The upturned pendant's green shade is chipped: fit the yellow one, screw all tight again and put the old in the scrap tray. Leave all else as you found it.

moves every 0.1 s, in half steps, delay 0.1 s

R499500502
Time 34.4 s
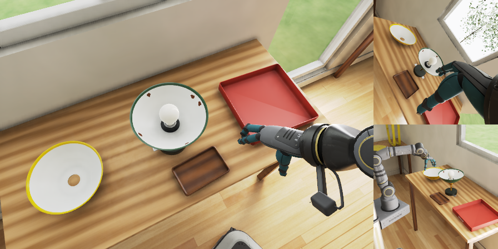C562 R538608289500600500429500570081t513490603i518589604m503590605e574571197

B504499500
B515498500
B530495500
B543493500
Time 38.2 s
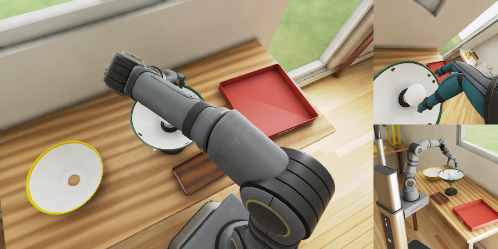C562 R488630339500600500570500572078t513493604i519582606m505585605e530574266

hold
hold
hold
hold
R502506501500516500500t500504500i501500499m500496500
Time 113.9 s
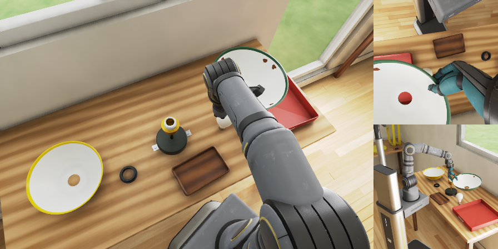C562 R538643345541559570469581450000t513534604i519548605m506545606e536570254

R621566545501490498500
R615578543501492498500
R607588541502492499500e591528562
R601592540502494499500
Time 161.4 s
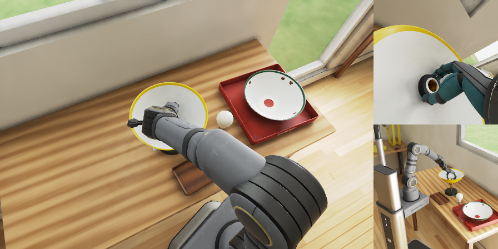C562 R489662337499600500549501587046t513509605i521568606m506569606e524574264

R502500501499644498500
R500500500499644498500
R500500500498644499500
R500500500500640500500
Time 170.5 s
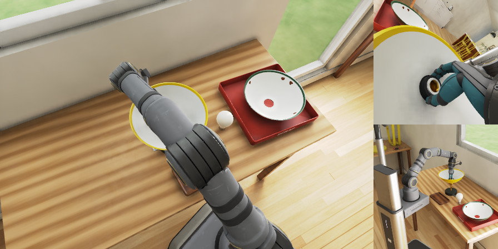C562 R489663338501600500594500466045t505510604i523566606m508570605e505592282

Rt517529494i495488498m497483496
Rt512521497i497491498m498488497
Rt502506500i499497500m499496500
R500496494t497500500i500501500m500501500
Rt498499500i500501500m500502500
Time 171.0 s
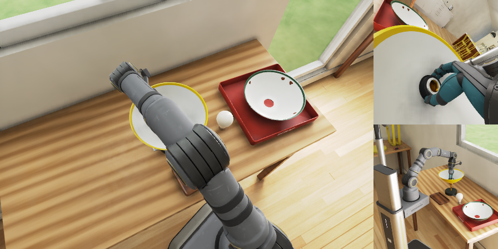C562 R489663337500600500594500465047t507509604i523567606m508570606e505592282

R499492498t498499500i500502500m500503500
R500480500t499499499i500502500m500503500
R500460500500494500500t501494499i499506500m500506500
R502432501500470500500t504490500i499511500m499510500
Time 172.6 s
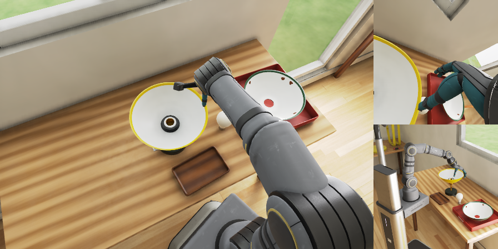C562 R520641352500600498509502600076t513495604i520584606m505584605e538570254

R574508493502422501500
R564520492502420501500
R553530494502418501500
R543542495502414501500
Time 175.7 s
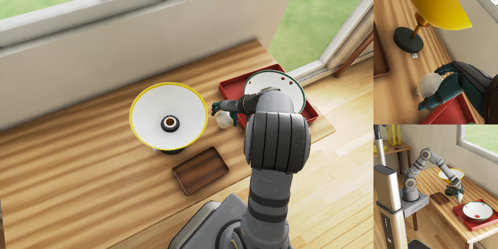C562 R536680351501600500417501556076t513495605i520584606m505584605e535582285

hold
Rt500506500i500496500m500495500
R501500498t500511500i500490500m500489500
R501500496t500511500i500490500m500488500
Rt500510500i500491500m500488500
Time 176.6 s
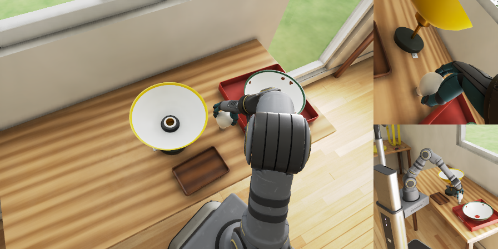C562 R536680350501600500417501556054t513506605i520573606m505572606e535582285

Rt501517499i499494500m500492499
Rt501517498i499492500m500490498
hold
Rt500516498
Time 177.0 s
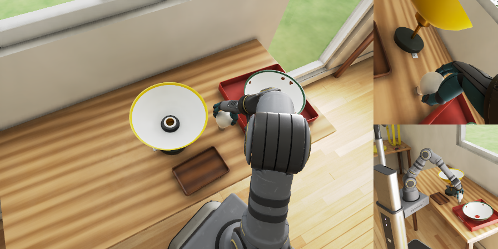C562 R536680350501600500417501556052t513508605i520573606m505572605e535582285

hold
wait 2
R499496502
R499482502
R499462502502496501500
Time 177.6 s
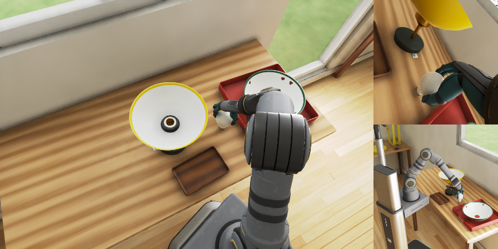C562 R536680350500600500417501556052t513508605i520572606m505572605e535582284

R500428500502482501500
R500394500499468502500
R500362500499454502500
R500342500498446499500
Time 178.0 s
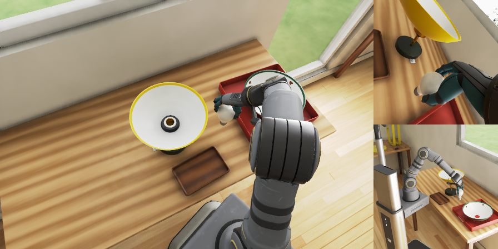C562 R536664350500600501410499543052t513508605i520572606m505572605e536578279

R500334500498442499500
R496332499498438499500
R479340494498430499500
R454356488498420499500
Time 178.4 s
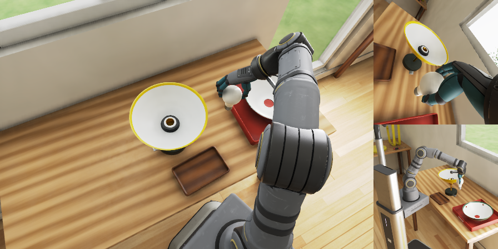C562 R535637350500600501400500509052t513508605i520572605m505572605e537578278

R413392477498408499500
R378428467498400501500
R353468461498396501500
R342498458499396502500
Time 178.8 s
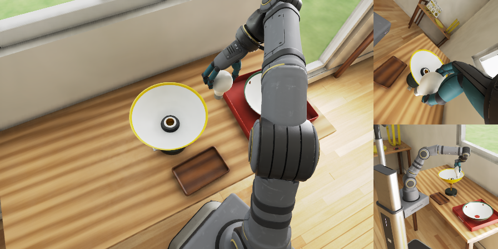C562 R518622346500600500410500456052t513508605i520572605m505572605e533581283

R346530457499398502500
R356554459499402502500
R387568468498420499500e436538524
R419572478500440500500
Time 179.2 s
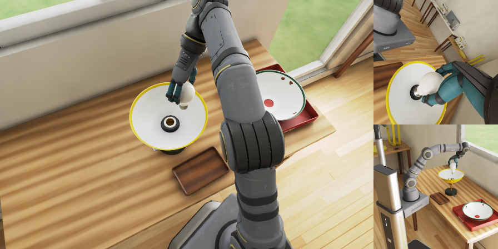C562 R494629339500600500448500414052t513508605i520572605m505572605e523586287

R456562488500466500500
R481550495
R494530498
hold
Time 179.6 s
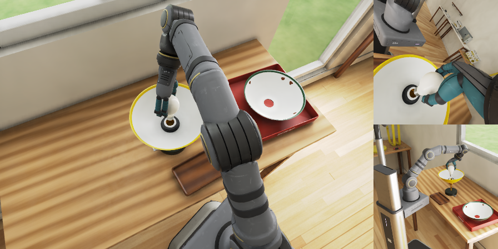C562 R488638337500600500462500408052t513508605i520572605m505572605e519589288

hold
hold
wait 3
R502510501
R504522501
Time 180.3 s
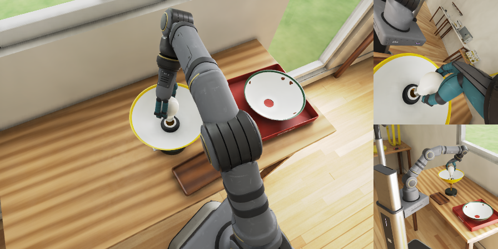C562 R488639337500600500461500408052t513508605i520572605m505572605e519589288

R504532501
R502534501
R499530502
R500526500
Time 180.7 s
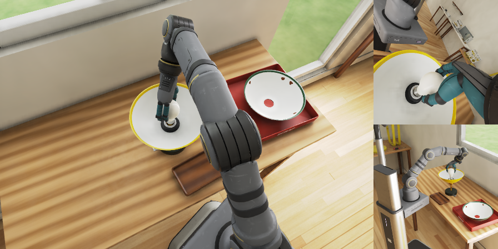C562 R489645337500600500461500408052t513508605i520572605m505572605e519589289

R500518500
hold
hold
hold
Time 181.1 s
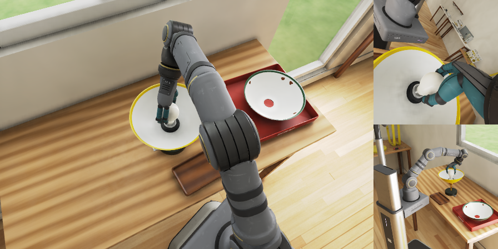C562 R488647337500600500461500408052t512508605i519572605m505572605e518589289

R502498501500520500500
R502500501500544500500
R502500501500582500500
R502500501502614501500
R502500501500638500500
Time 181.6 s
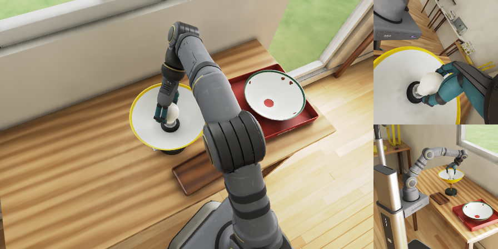C562 R488647337500600500437500422052t512508604i520572605m505572605e522584284

R502500501500648500500
R502500501500652500500
R502500499500650500500
R502500499500642500500
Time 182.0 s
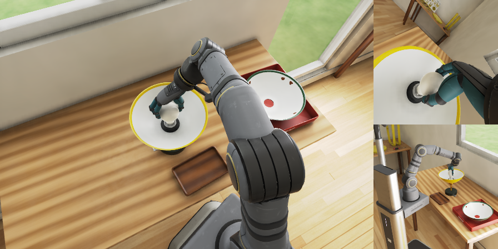C562 R489647337500600500400500495052t512507604i520572605m506571605e530574267

R502500499500632500500
R502500499502618501500
R501500498502602501500
R500500500502590501500
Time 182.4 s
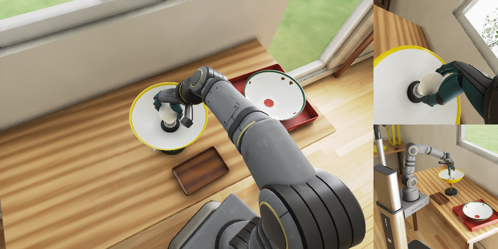C562 R489647337501600499424501565052t512508604i520573605m505572605e537570254

R498500499502582501500
R498500499500582500500
R498500499500584500500
R499500502500588500500
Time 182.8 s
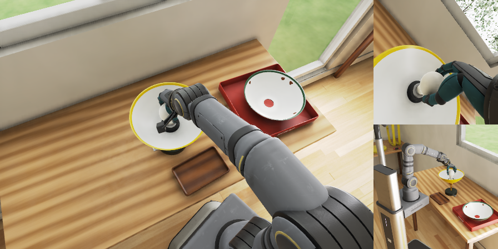C562 R489647337500600499463501593052t512508604i520573605m505572605e537570251

R499500502502598499500
R499500502502618499500
R499500502502636499500
R499500504501646498500
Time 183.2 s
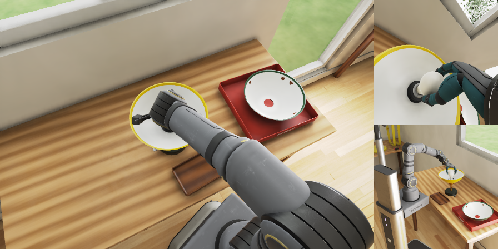C562 R489647337499600499521501598052t512508604i520573605m506572605e531571256

R499500504501650498500
R499500504501650498500
R499500502501652498500t503517498i500493500m499491499
R499500502501650498500
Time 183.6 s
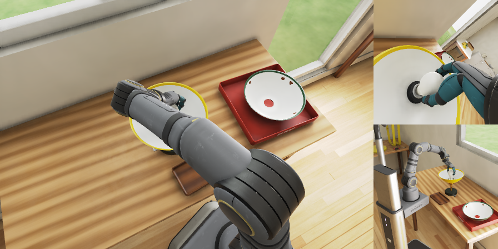C562 R488647337499600500588500548052t512507604i520572605m505571605e517578270

R499500502498640499500
R499500502498620499500
R501500502498588499500
R501500502500552500500
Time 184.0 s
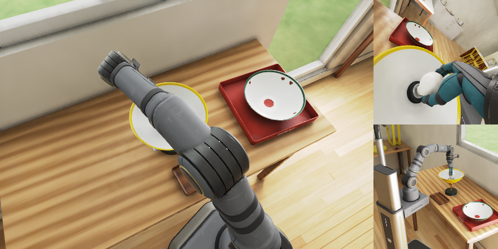C562 R488648337500600500596500473052t513507604i520572606m505571605e509588281

hold
hold
hold
hold
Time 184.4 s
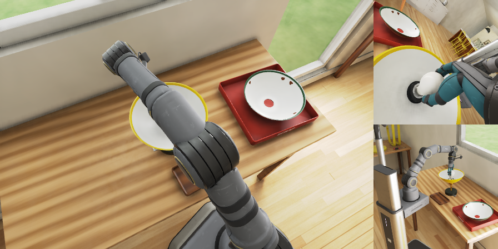C562 R488648337500600500591500458052t513507604i520572606m505571605e508590283

Rt501510500i500496500m500495500
R501500502500498500500t500501500i500499500m500499500
R501500502500496500500t500499500i500501500m500501500
R501500502500492500500t500499500i500502500m500502500
R499500502500478500500t500498500i500503500m500502500
R500500500500460500500t500498500i500503500m500503500
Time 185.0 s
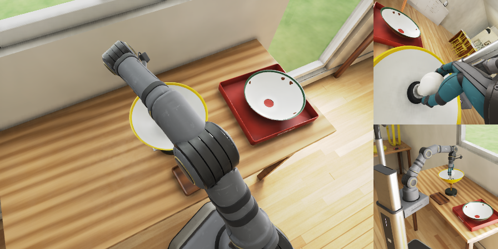C562 R488648337500600500592500461056t512505604i520574606m504573605e508589282

R500498500500424500500t501493500i500506500m500506500
R500498500500392500500i500504500
R500498500500368500500t500496500i500503500m501504500
R500498500500358500500
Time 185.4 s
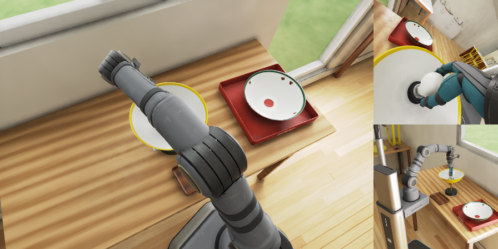C562 R488648337500600500600500505067t513499604i520579606m504579605e513582274

R500498500500356500500
R500498500500354500500
R501498498500356500500
R501498498500358500500
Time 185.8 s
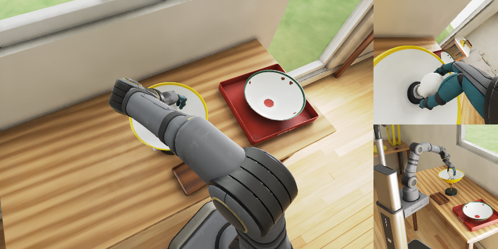C562 R488648337500600500555500584068t513499604i520579606m505580605e526573260

R501498498500370500500
R502500501499382502500
R501500502499394502500
R501498504501406502500
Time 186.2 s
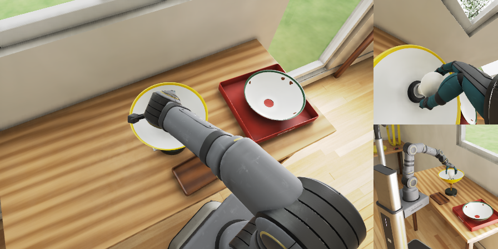C562 R488648336501600499493501600068t513499604i520579606m505580605e536570252

R501496504501414502500
R501496504501420502500
R501498504500416500500
R501498504500410500500
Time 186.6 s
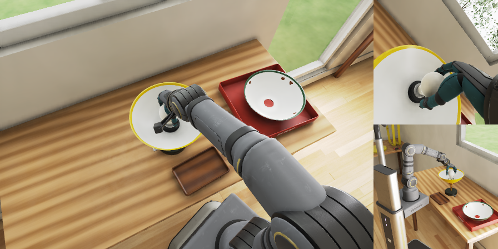C562 R489648337501600499446501584068t513499604i520579606m505580605e538570253

R499498504501402502500
R497498503501388504500
R497498503501374504500
R497498503499362502500
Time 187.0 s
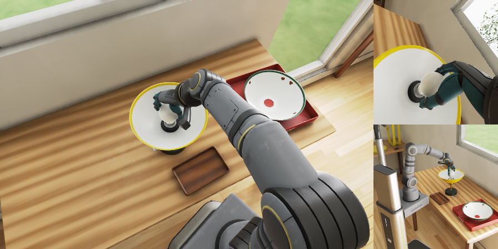C562 R489648337501600500409501541068t513499604i520579606m505580605e532572261

R499498502499356502500
R499500502499354502500
R502502501498354501500
R502502501498354499500
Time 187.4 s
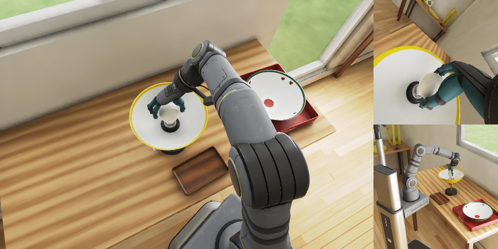C562 R488647337500600501408500460068t513499604i520579606m505580605e524580279

R502502501498356499500
R502500501498370499500
R500500500499392498500
R500500500501428498500
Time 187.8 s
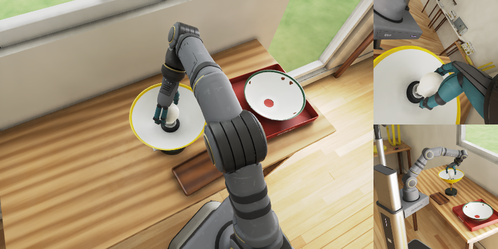C562 R488647337499600500465500406068t513499604i520579606m505580605e518591290

R500500500501462498500
hold
hold
hold
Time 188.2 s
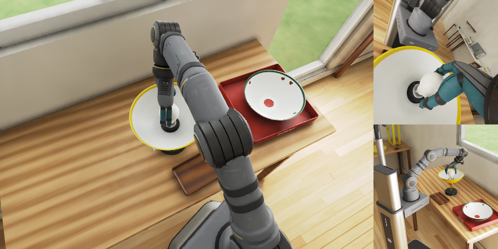C562 R488647337500600500488500401068t513499604i520579606m505580605e516593291

Rt500504500i500497500m500496500
R500500500500504500500t500510500i500492500m500490500
R500500500500518500500t500512500i500489500m500488500
R500500500500540500500t500511500i500490500m500490500e507484488
R502500501500576500500t501500500i500501500m500499500
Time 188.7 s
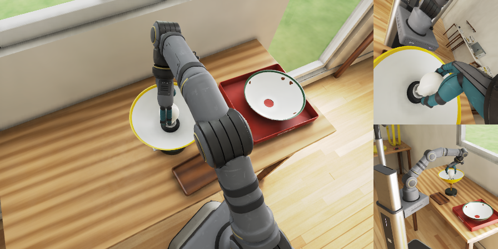C562 R488647337500600500483500401054t512506604i520572606m505572605e517592291

R502498501500610500500t501506500i499500500m500497499
R502498501499634502500t501514500i499497500m500495499
R500498500499642502500t501518499i499493500m500492499
R500498500499646502500
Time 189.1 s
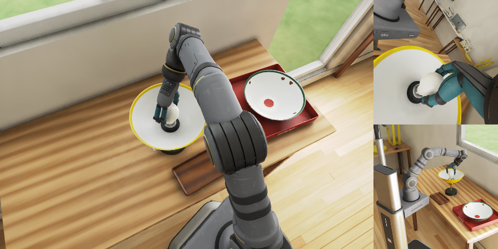C562 R488648337500600500422500437052t512507605i520572606m506572605e523582282

R500498500500646500500i500492499m499491498
R500498500500646500500
R501498498500642500500t501517498
R501498498502632501500m500492499
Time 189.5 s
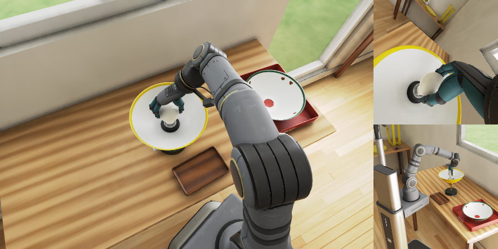C562 R488648337501600500400501506052t512507605i520571605m505571605e531573265

R501498498502620501500
R500498500502608501500
R500498500502596501500
R498498499502588501500
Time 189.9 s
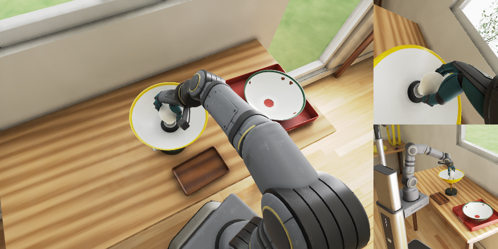C562 R489648337501600499428501569052t512508605i520572605m505572605e537570254

R498498499502582501500
R498498501502584501500
R498498501502586499500t503515498m500489498
R499498502502592499500
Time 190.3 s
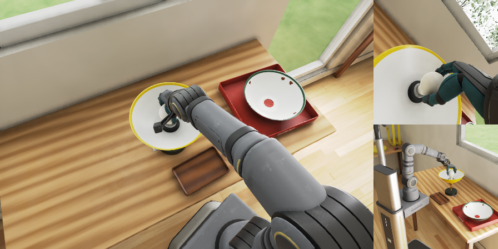C562 R489648337499600499469501595052t512508605i520573605m505573605e537570252

R499498502501604498500
R499498504501620498500
R499498504501636496500
R499496504501642496500
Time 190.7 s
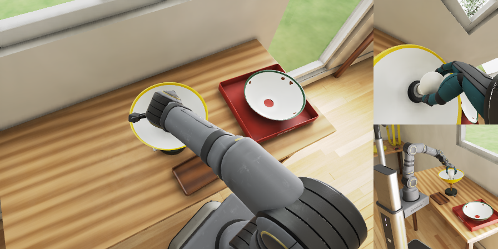C562 R489648337499600499539501592052t513507604i520572605m506572605e530572258

R499496502501646496500
R499498502501646496500i499493500m499491499
R499498502501646498500
R502498501499646498500
